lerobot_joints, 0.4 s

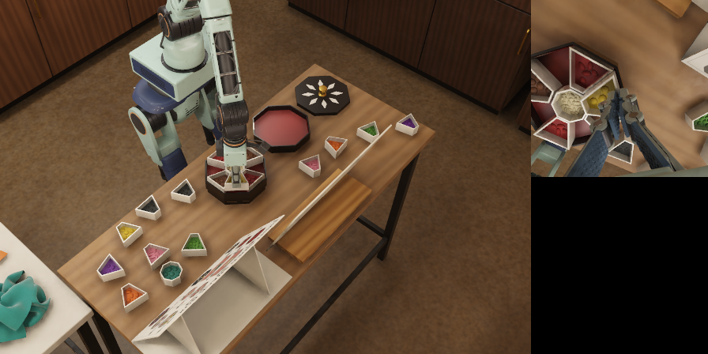R joints 17 32 -10 113 9 36 -78, 433 -193 111, -1 0 -100, 71 -71 0, 2. Torso joints 412. Base. Camera 1196 -950 1479, -41 47 -78, 75 66 1
{"j1.pos": 17.5, "j2.pos": 31.8, "j3.pos": -9.8, "j4.pos": 113.0, "j5.pos": 8.7, "j6.pos": 36.2, "j7.pos": -78.0, "grip.pos": 2, "t1.pos": 411.5, "forward.pos": 0.0, "left.pos": 0.0, "turn_left.pos": 0.0}

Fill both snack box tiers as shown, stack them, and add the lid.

{"j1.pos": 18.3, "j2.pos": 34.5, "j3.pos": -9.0, "j4.pos": 113.5, "j5.pos": 9.3, "j6.pos": 32.9, "j7.pos": -78.6, "grip.pos": 0, "t1.pos": 411.6, "forward.pos": 0.0, "left.pos": 0.0, "turn_left.pos": 0.0}
